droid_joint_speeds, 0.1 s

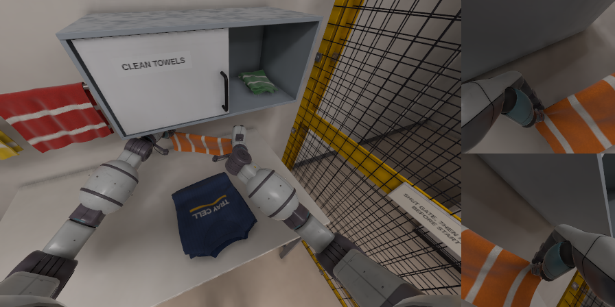R joints 34 18 -44 102 -37 -62 65, 770 -44 201, 68 -10 -73, 72 -11 68, 0, tips 22 44 154, 30 64 155, 6 63 155. L joints 28 37 -20 93 16 -22 24, 831 321 203, 68 -10 -73, -72 11 -68, 0, tips 21 -44 154, 30 -63 155, 5 -62 154. Torso joints 562. Base. Head 0 46. Camera 117 0 763, 69 0 -72, 0 -100 0

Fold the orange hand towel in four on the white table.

[-0.05, -0.09, -0.04, 0.04, -0.15, -0.13, -0.02, 1.00, 0.000, 0.000, 0.000, 0.000, 0.000, 0.000, 0.000, 0.000, 0.000, -0.04, 0.16, -0.04, 0.01, 0.12, 0.14, -0.01, 1.00, 0.000, 0.000, 0.000, 0.000, 0.000, 0.000, 0.000, 0.000, 0.000, 0.000, 0.000, 0.000, 0.00, 0.00, 0.00]
